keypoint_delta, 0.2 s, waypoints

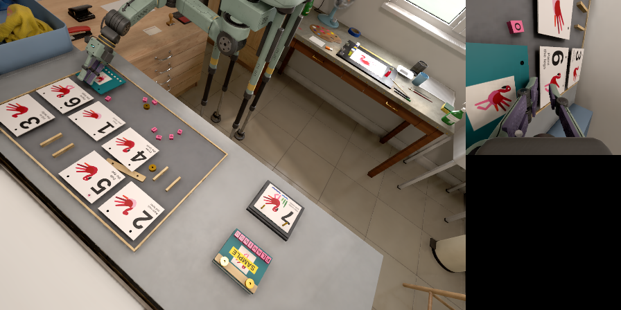R -413 714 759, -43 68 -60, -39 -74 -55, 20. Base. Camera 1554, 21 80 55, 97 -26 0

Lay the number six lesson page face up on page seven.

R501500499499499501499499501
